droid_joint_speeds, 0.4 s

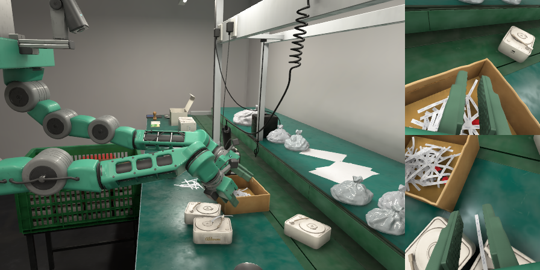R joints 0 15 67 16 46 -77 163, 714 -143 75, 53 38 -75, 58 -82 -1, 28. L joints -11 48 22 19 49 -41 146, 825 -10 98, 72 -50 -47, -57 -82 0, 16. Torso joints 162. Base. Camera 469 -1010 515, 16 96 -23, 99 -16 1

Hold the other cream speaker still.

[0.00, -0.01, 0.01, 0.00, 0.00, 0.00, 0.00, 0.73, -0.02, -0.31, 0.31, 0.10, -0.07, -0.12, 0.17, 0.84, 0.000, 0.000, 0.000, 0.000]
